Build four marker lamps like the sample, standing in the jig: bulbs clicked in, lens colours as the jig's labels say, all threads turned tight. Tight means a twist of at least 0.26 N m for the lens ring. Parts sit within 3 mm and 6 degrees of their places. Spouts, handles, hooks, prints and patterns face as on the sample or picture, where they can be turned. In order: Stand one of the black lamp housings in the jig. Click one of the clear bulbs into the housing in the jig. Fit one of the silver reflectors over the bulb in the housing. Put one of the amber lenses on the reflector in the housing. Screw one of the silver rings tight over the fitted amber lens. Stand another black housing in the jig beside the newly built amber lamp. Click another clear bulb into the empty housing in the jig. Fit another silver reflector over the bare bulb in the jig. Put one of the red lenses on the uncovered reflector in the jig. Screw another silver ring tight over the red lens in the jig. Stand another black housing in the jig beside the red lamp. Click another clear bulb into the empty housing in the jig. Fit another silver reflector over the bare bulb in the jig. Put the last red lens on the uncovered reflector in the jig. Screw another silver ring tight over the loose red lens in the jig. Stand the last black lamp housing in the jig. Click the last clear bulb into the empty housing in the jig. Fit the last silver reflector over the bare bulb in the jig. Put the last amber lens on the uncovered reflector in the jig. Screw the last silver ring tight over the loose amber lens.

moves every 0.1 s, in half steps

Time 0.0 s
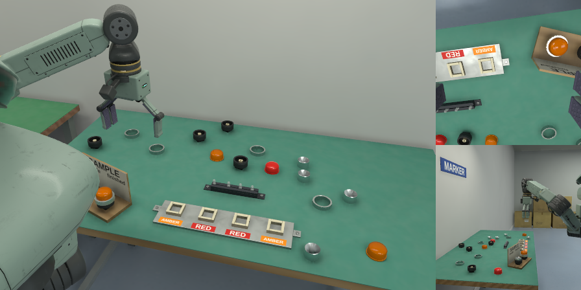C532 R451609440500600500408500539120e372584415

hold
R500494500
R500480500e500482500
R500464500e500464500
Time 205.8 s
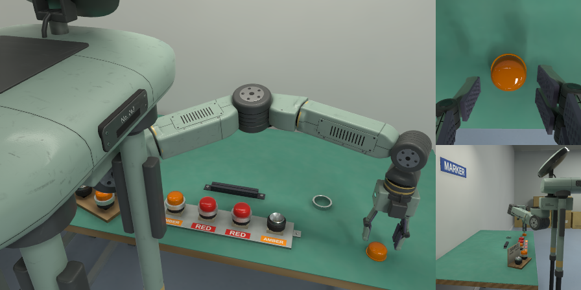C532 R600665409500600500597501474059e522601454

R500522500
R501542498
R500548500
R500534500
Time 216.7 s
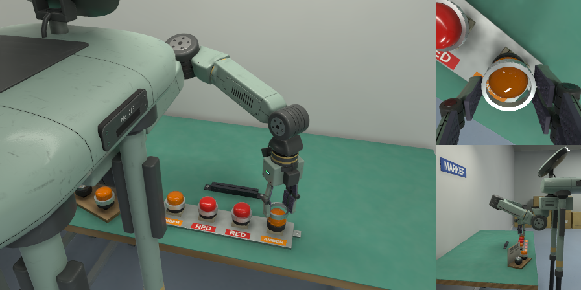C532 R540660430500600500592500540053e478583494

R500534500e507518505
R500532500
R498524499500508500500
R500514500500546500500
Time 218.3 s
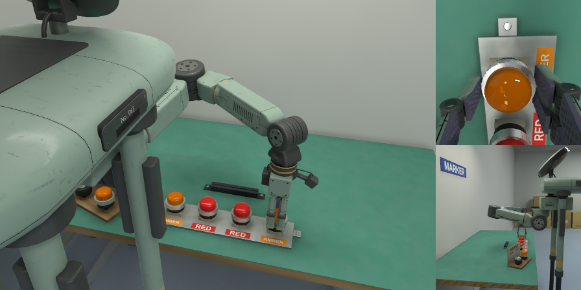C532 R540666430500600500462500408053e481601499

R500504500500622500500
R500504500500620500500
R500504500500618500500e500530506
R499504502500618500500
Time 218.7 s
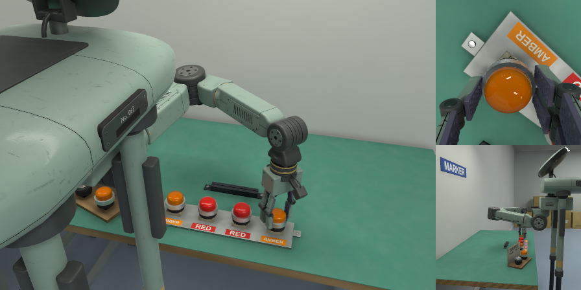C532 R540666430500600500406500467053e482605499

R499504502500620500500
R499504502500620500500
R500504500500618500500
R500504500500620500500
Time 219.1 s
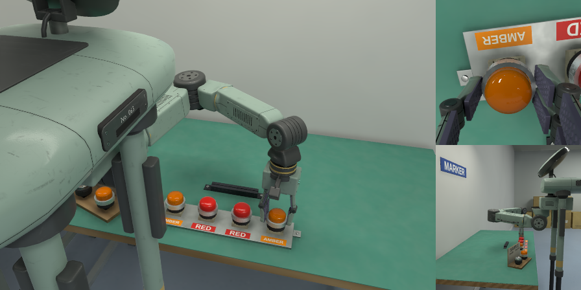C532 R540666430500600500412500548053e482609499

R500504500500620500500
R499504502500620500500
R499504502500620500500
R500504500500618500500e502522501
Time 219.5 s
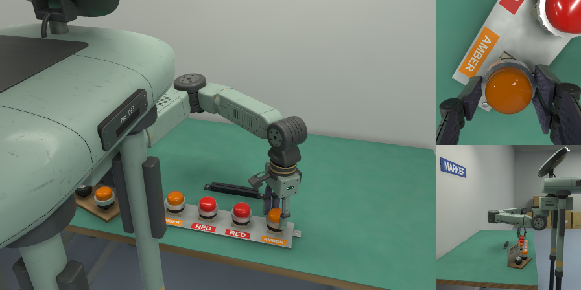C532 R540666430500600500477500597053e482611500

R502504501500618500500
R502504501500620500500
R500504500500610500500
R500504500501574498500
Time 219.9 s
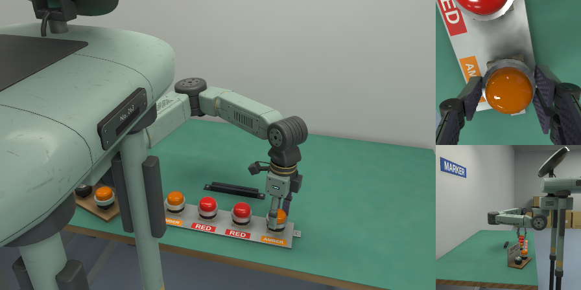C532 R540666430500600500555500584053e483614499

R500504500500530500500
hold
hold
R502502501500500500510
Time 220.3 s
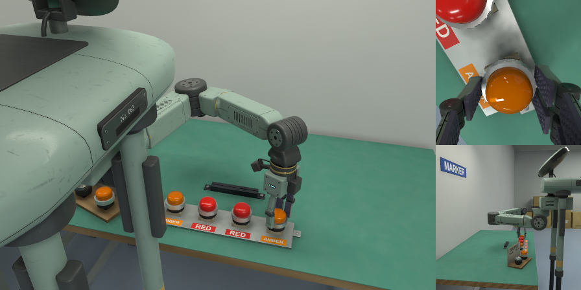C532 R540666430500600500565500576053e483614499

R502500501500492500500
R500498500500454500500
R500498500500412500500
R500500500500388500500e501494498
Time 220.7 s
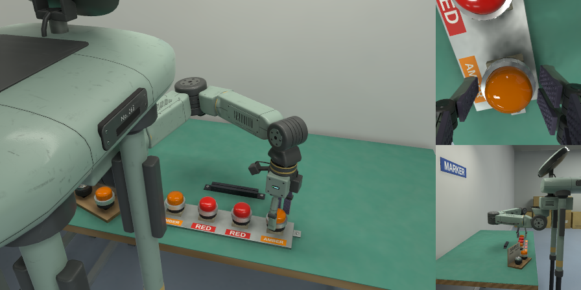C532 R540666430500600500539500592063e483613499

R500500500500384500500
R500500500500380500500
R500498500500382500500
R500500500500380500500
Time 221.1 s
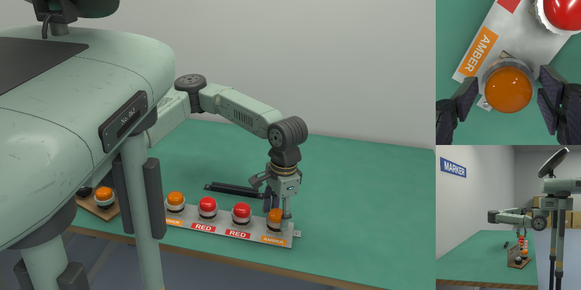C532 R540666430500600500459500591063e482611499

R500500500498382499500e498490499
R500500500498382499500
R500500500500382500500
R500500500500382500500
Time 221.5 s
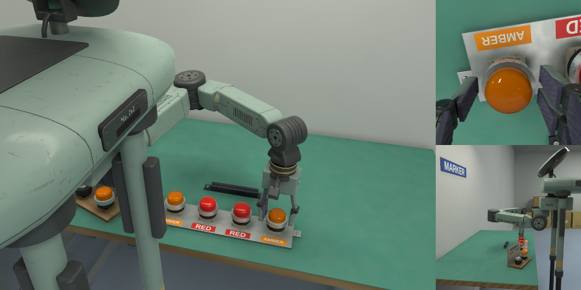C532 R540666430500600500405500532063e482608499

R500500500500380500500
R500500500500384500500e497488501
R500500500499382502500
R500500500498380499500
